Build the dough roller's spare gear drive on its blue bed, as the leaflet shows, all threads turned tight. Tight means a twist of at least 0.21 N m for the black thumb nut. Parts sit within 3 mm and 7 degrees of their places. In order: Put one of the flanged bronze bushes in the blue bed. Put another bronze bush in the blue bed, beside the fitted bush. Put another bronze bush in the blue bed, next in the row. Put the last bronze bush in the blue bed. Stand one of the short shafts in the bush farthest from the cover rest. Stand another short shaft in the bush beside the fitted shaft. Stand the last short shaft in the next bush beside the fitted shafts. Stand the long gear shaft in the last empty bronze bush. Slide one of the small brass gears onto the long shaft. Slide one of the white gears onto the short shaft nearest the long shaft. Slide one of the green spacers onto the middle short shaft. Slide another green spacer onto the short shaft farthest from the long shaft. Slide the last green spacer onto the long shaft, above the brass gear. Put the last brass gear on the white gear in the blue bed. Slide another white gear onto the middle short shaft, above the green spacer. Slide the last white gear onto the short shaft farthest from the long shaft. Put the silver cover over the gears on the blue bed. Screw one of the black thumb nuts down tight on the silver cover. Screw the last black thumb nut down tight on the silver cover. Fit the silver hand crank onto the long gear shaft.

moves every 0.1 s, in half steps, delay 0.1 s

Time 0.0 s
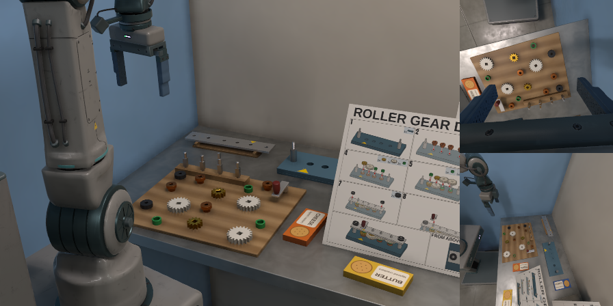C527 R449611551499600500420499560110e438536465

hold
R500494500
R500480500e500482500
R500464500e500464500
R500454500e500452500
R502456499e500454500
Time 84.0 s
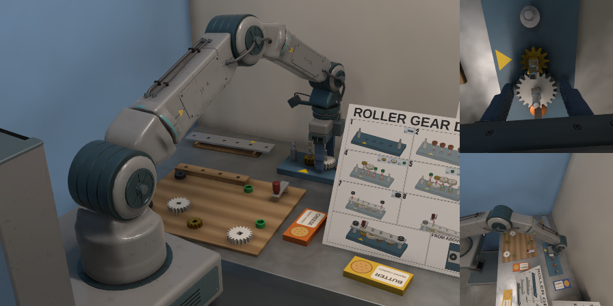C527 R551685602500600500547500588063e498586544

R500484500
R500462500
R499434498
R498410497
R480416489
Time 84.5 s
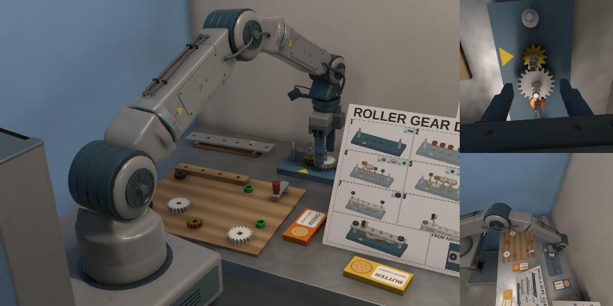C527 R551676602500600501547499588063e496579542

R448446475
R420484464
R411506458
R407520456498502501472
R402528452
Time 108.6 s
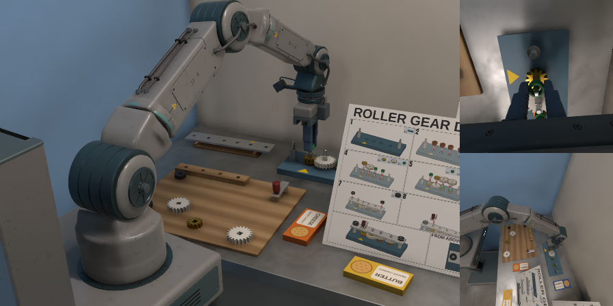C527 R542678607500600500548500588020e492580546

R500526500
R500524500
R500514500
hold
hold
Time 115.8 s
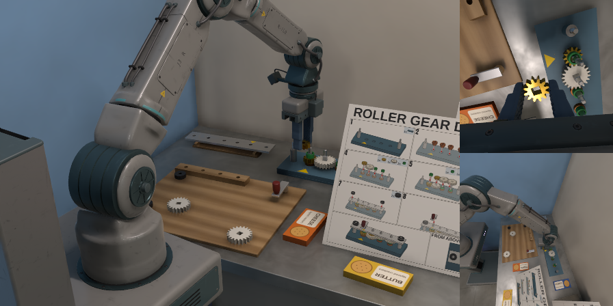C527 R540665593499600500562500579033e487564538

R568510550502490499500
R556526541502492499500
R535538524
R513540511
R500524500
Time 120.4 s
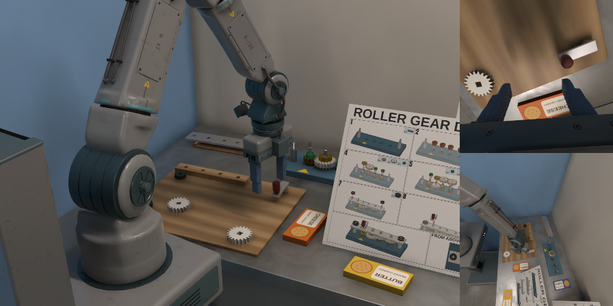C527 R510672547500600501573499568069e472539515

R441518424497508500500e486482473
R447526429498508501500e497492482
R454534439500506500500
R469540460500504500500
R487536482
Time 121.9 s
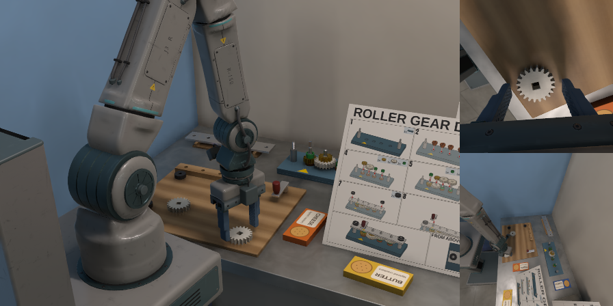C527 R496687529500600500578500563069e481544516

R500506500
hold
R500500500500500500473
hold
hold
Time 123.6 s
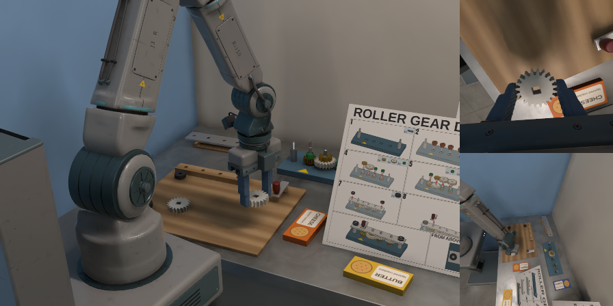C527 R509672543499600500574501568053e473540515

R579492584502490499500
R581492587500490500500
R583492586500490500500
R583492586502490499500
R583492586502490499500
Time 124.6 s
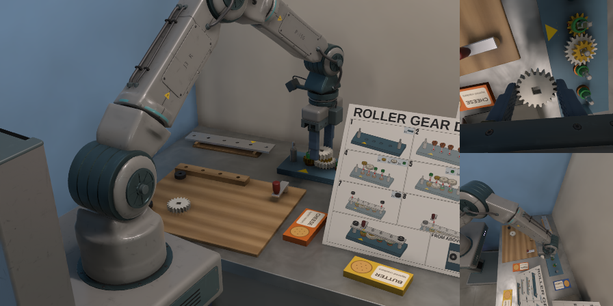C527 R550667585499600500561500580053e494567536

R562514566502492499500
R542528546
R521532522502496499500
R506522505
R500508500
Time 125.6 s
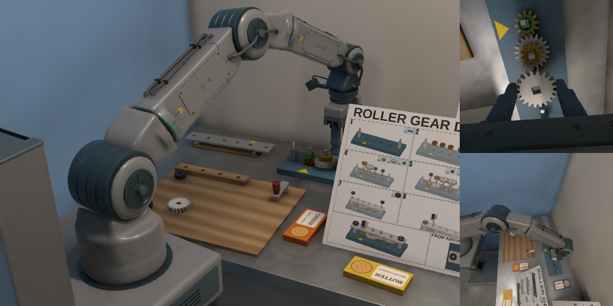C527 R560673597499600501556499583053e501582541

R500512503498504501500
R500514500500502500500
R500518500
R499522498
R500518500
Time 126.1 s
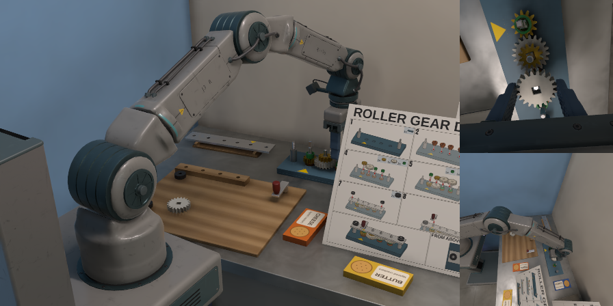C527 R560677597499600501558500582053e501585542

hold
hold
hold
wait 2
R499500498500498500500
R500504500
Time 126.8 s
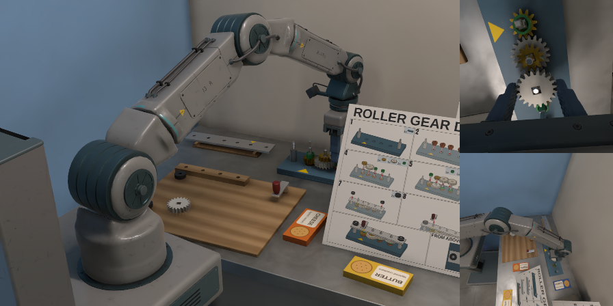C527 R560678597499600501558500582053e501585542

R500506500
R500510500
R500512500
R500514500
R500514500
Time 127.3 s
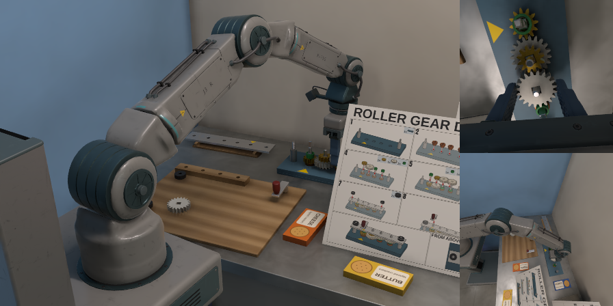C527 R560681597499600501557500582053e502587542

hold
hold
R500502500
hold
hold
R500502500500500500510
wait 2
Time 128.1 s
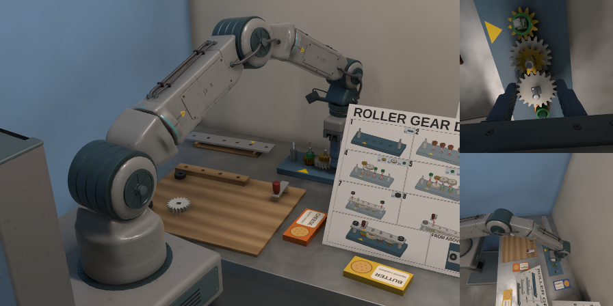C527 R560682597499600501557500582063e502587542

hold
R500488500
R500466500
R490444497
R473434490500498500500
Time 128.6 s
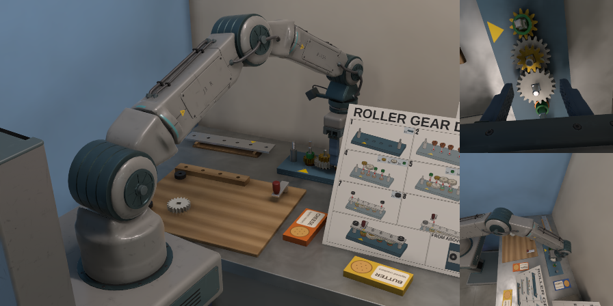C527 R560676597499600501557500582063e501583541

R448446483500496500505
R427468476500494500500
R410490471500492500500
R404502468498492501500e451434479
R400508466498492501500
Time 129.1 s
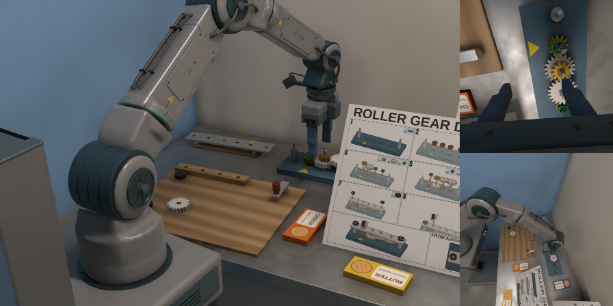C527 R541669591500600501553499585068e489565537

R398510464498492501500
R393510463500492500500
R391510464500492500500
R391510464500492500500
R393512463498490501500
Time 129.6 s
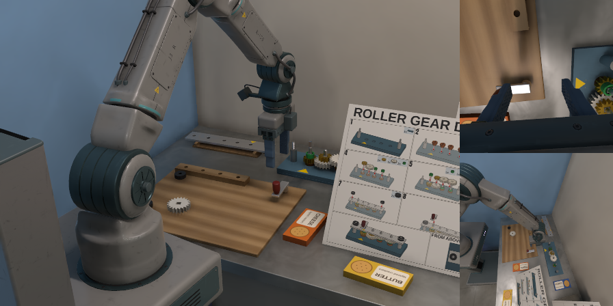C527 R515672581500600501547499588068e475552532

R393512463498490501500
R393510463498492501500
R391510464500492500500
R391510464500492500500
R394512465500492500500
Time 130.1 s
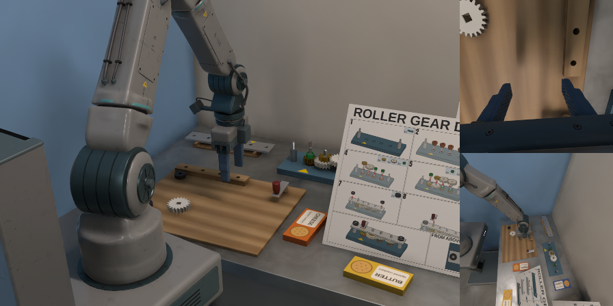C527 R487675572500600501540499592068e462545527

R400510466498492501500
R405514467498492501500
R411518468500492500500
R425524474500494500500
R450526484500496500500
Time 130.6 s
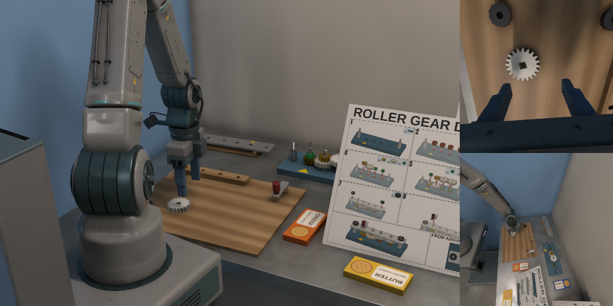C527 R464679564500600500533499594068e451542526

R474524491
hold
hold
hold
hold
R500514500
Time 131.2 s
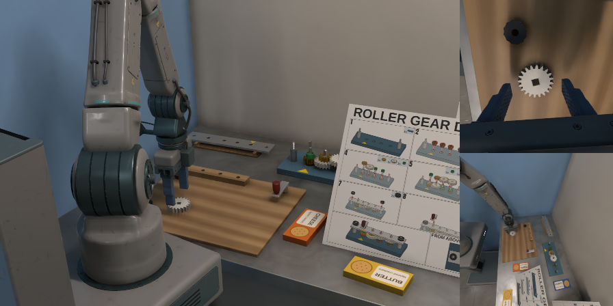C527 R461682563500600500533500594068e450544528

R500530497
R500536497
R502530499
R500516500
hold
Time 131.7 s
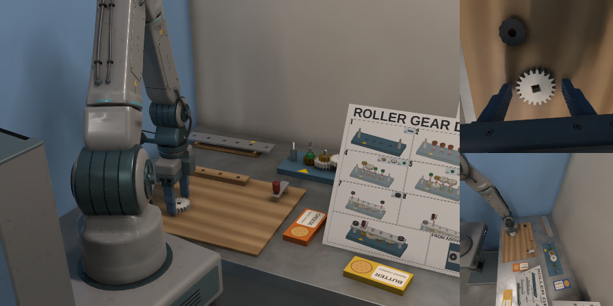C527 R461689563500600500533500594068e452548533

R500500500
R502500499500500500474
hold
R500500500
hold
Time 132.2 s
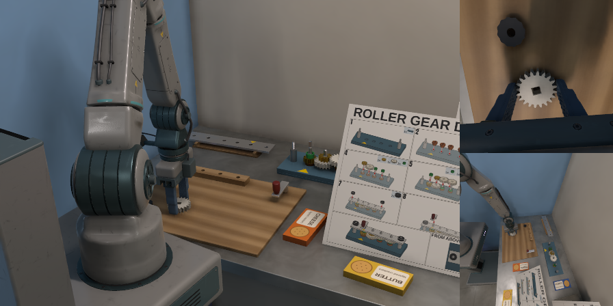C527 R461689563500600500533500594053e452548533

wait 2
R500478500
R504456499
R521438505
R541438510500502500500
R567452519500504500500
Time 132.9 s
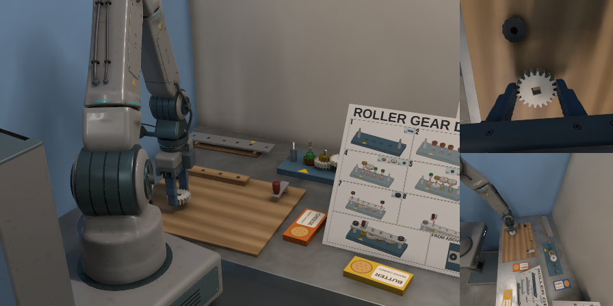C527 R463680563500600501533499594053e452542525

R584468521500506500500
R597482522498506501500
R601488524500506500500
R605492526500506500500e555516512
R607490527500508500500e555518512
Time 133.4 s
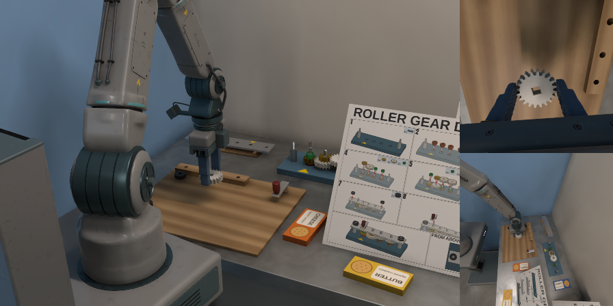C527 R486673569500600500537500593053e463543525

R610490527500508500500e554522513
R610490527502506499500e551526513
R610490527502506499500e552530515
R611490529502506499500e553532516
R611490529500508500500e553536516
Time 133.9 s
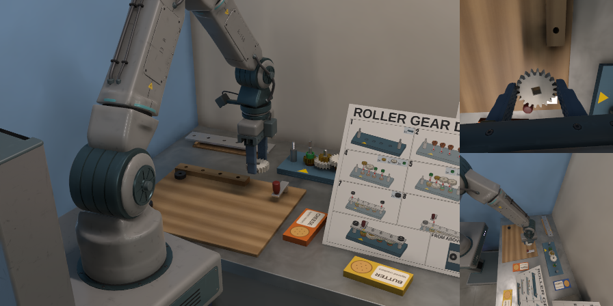C527 R513671576499600501543500590053e476550529

R610490527500508500500
R610490527500506500500
R610490527502506499500
R610490527502506499500
R610490527502508499500
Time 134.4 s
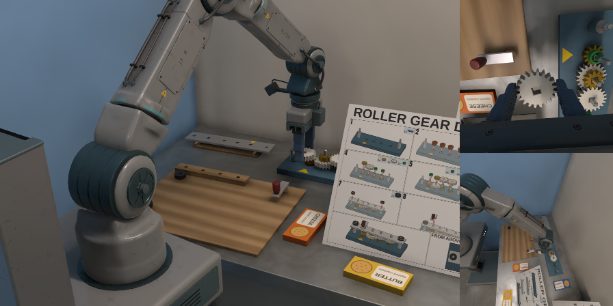C527 R541668583499600501548500588053e491562533

R605492526
R598496524500506500500
R591506524499506498500
R581518521500506497500
R552530515502504499500
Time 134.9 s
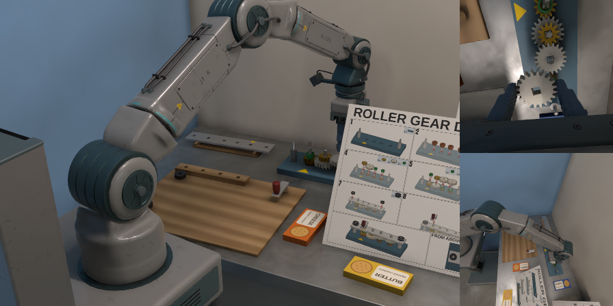C527 R567668589499600500553500585053e505581537

R523534505
R504524502
hold
hold
hold
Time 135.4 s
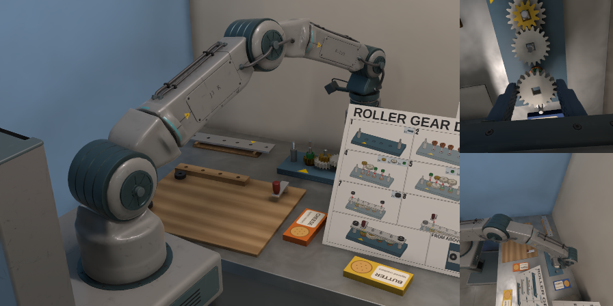C527 R572673591499600501554499584053e507587537

R498502501500498500500
R498506501499496498500
R498510501499496498500
R499514498
R499520498
R500522500
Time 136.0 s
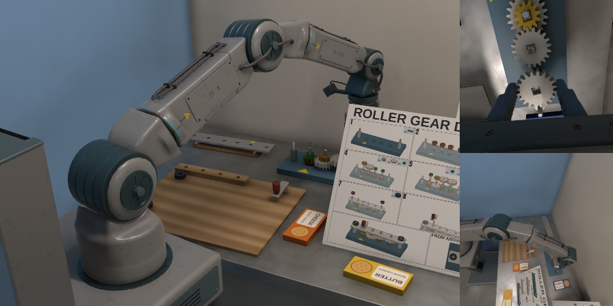C527 R571675591500600500552499585053e507588538

R500516500
hold
hold
hold
hold
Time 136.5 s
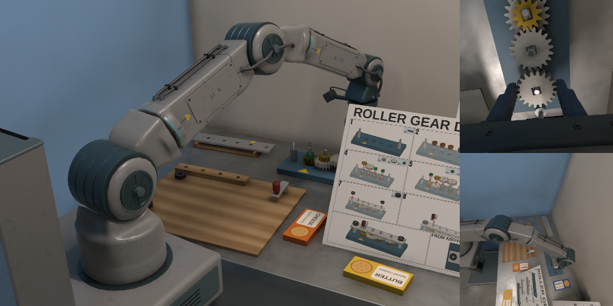C527 R571678591500600501552499585053e508589538

R500500500500502500500
R501500502500504500500
R501502502
R500506500
R499510498
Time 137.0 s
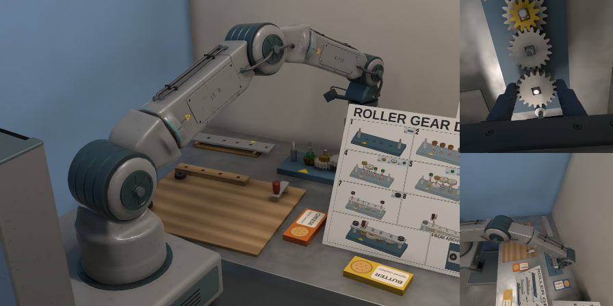C527 R571678591500600500554500584053e508589538

R500512500
R500514500
R500514500
hold
hold
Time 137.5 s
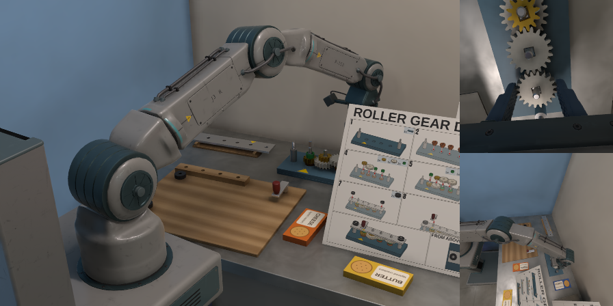C527 R571682591500600500554500584053e508591539

hold
R500502500500500500510
hold
hold
R500498500
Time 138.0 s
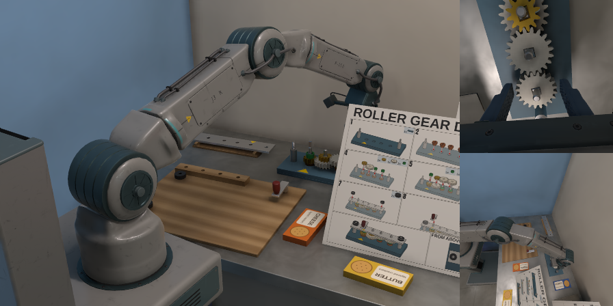C527 R571682591500600500554500584063e508591539

R500486500
R500464500
R500436500
R498412501
R484412512
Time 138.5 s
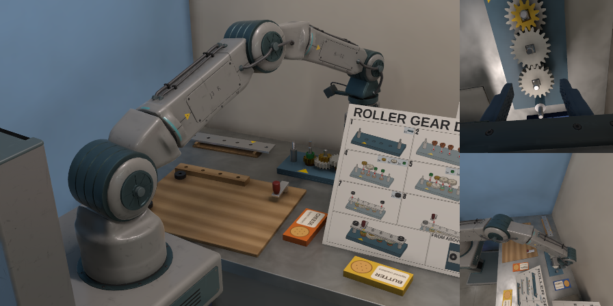C527 R571671591500600501554499584063e507585537

R456438531500498500500
R432470549
R419494555498496501500
R416504558
R411512561500496500500
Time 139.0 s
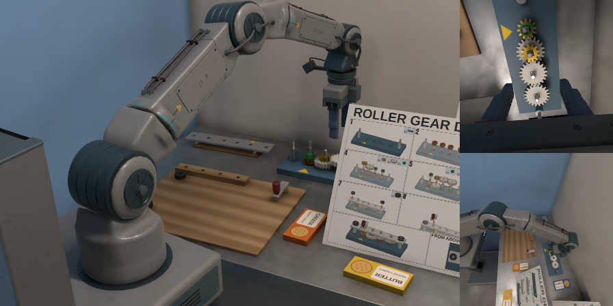C527 R555663602500600500552500585063e497579542

R408514563500496500500
R404516566500496500500
R404516566500496500500
R404516566500496500500
R404516566500496500500
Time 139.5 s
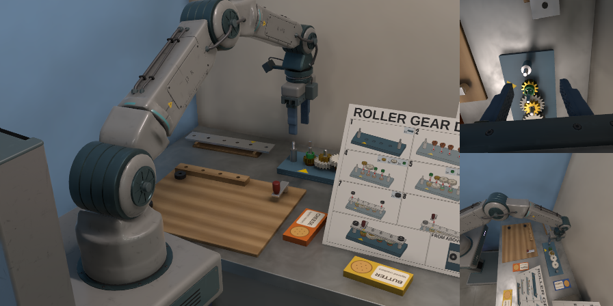C527 R531667618500600500549500587063e484580550

R405514567500494500500
R404514566
R404516566501496502500
R408516563501496502500
R414518559500496500500
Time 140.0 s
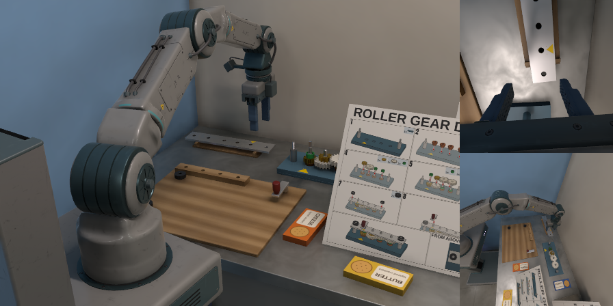C527 R507670635500600500546500589063e473588558

R424526552500496500500
R434542545
R456550531
R479550515
R495536503
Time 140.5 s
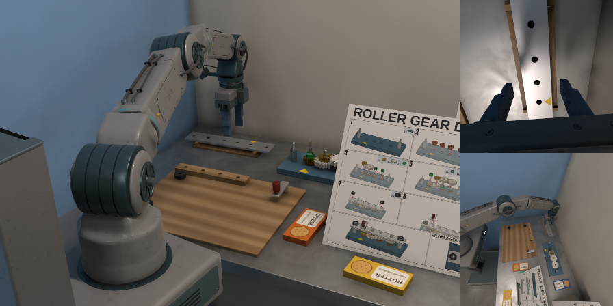C527 R493680645500600499544501590063e467601563

R502518499
hold
hold
R500498500
R500502500500498500500
R499514498503498500500
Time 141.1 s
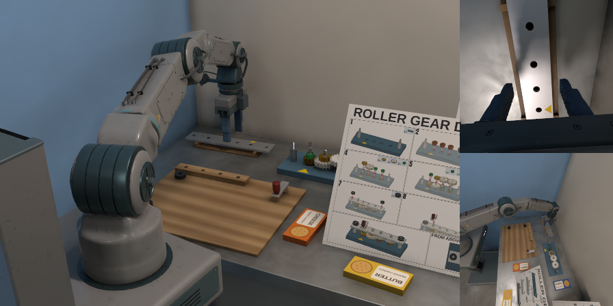C527 R493683645500600500544500590063e468602563

R499526498
R499530498
R500528500
R500518500
hold
